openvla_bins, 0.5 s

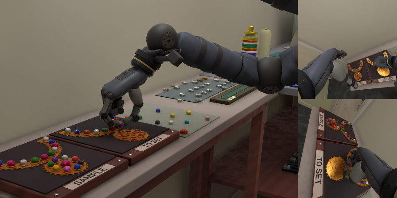R -65 64 1043, -4 97 25, -90 7 -43, 1, tips 18 34 106, 19 57 108, 7 44 64, -10 42 57, -22 41 52. L -74 -231 856, -4 97 25, 95 11 -29, 96, tips 15 12 123, 21 -106 124, 4 -106 125, -13 -107 122, -28 -104 102. Camera 360, 4 -97 -25

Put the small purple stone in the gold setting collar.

127 136 130 128 128 128 0 128 130 127 129 126 127 128 129 128 128 128 128 128 128 128 128 128 128 128 128 128 255 128 128 128 128 128 128 128 128 128 128 128 128 128 128 128
